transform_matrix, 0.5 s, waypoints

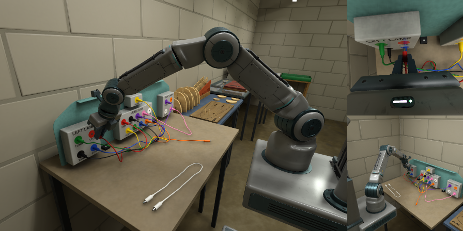R 726 272 134, 49 -3 -87, -6 -100 0, 12. Base. Camera 173 723 492, 42 -83 -37, -88 -46 4
matrix: 0.868 -0.060 0.492 0.726 -0.052 -0.998 -0.031 0.272 0.493 0.001 -0.870 0.134; gripper: 0.012
base: 0.000 0.000 0.000

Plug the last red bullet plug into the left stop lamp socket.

matrix: 0.864 -0.061 0.499 0.749 -0.052 -0.998 -0.032 0.271 0.500 0.002 -0.866 0.134; gripper: 0.000
